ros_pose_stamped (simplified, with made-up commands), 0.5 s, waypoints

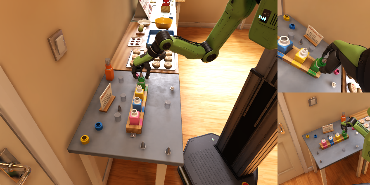R 495 -262 117, 0 0 -100, 92 -38 0, 23, tips 11 19 124, 20 70 125, 6 44 70, -10 42 62. Base. Camera 698 462 657, -19 -73 -65, -96 27 -2
pose: {position: {x: 0.4947, y: -0.2617, z: 0.1168}, orientation: {x: -0.831, y: -0.556, z: 0.000, w: 0.000}}
gripper: {position: 0.0235}
thumb: {thumb_x: 0.0109, thumb_y: 0.0188, thumb_z: 0.1242}
index: {index_x: 0.0203, index_y: 0.0703, index_z: 0.1250}
middle: {middle_x: 0.0063, middle_y: 0.0443, middle_z: 0.0699}
ring: {ring_x: -0.0099, ring_y: 0.0416, ring_z: 0.0618}
base: {forward: 0.0000, left: 0.0000, turn_left: 0.000}

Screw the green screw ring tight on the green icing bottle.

pose: {position: {x: 0.4945, y: -0.2618, z: 0.1165}, orientation: {x: -0.831, y: -0.556, z: 0.001, w: 0.001}}
gripper: {position: 0.0000}
thumb: {thumb_x: 0.0089, thumb_y: 0.0429, thumb_z: 0.1230}
index: {index_x: 0.0239, index_y: 0.0467, index_z: 0.1202}
middle: {middle_x: 0.0063, middle_y: 0.0442, middle_z: 0.0699}
ring: {ring_x: -0.0099, ring_y: 0.0416, ring_z: 0.0615}
